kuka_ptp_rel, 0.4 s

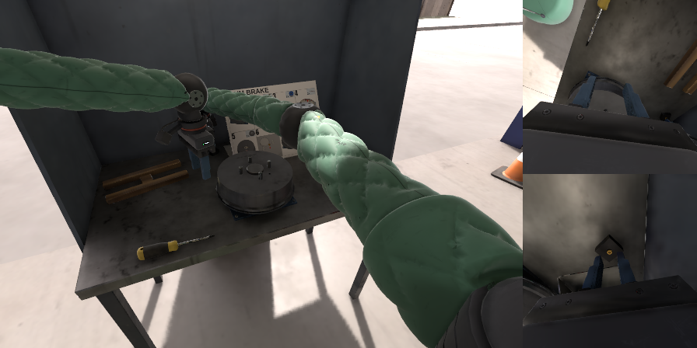R joints 85 22 -91 42 -100 89 -63, 1073 -313 870, -2 -17 -99, 99 -12 0, 26. L joints 110 10 -109 96 108 -74 0, 714 -170 1004, 0 0 -100, 99 17 0, 50. Torso joints 628. Base. Head -29 36. Camera 144 -45 1402, 70 -39 -59, -48 -88 0

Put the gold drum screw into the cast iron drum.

R: PTP_REL {A1 -0.07, A2 0.09, A3 -0.01, A4 0.07, A5 -0.02, A6 -0.08, A7 0.00}
L: PTP_REL {A1 -0.19, A2 -0.15, A3 -0.05, A4 -0.27, A5 -0.11, A6 0.04, A7 -0.09}
